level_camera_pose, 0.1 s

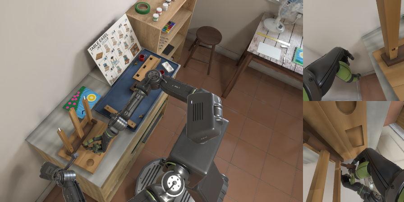R -223 1153 435, -95 14 -29, 24 90 -36, 4, tips 16 33 124, 16 60 125, 7 44 65, -10 42 58, -22 41 53. L -378 1193 324, -12 98 17, 92 17 -34, 36, tips 15 -12 124, 15 -81 125, 6 -44 74, -10 -40 66, -21 -39 60. Base. Camera 1276, 8 84 54, 100 -10 0
R444788359405514471524590464004t500500500i500500500m500500500r500500500l500500500 L405798331488598517592517466036t500500500i500500500m500500500r500500500l500500500 B500500500

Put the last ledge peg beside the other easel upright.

R444790356407510465519595476000t501508498i501493498
